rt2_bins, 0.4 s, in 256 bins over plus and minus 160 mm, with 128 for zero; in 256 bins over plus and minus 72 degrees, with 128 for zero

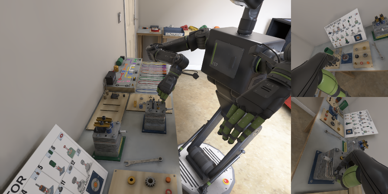R 366 -88 130, 16 -19 -97, 80 60 2, 1, tips 14 36 124, 16 59 125, 7 45 63, -10 42 56, -22 42 51. L 405 344 339, 0 0 -100, -100 0 0, 96, tips 15 12 123, 21 -106 124, 4 -106 125, -13 -107 122, -28 -104 102. Base. Camera 780 530 652, -36 -74 -56, -90 43 2

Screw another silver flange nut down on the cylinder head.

0 127 128 129 128 128 122 255 128 128 128 128 128 128 128 128 128 128 128 128 128 128 128 128 128 128 128 128 128 0 128 128 128 128 128 128 128 128 128 128 128 128 128 128 128 128 128 128
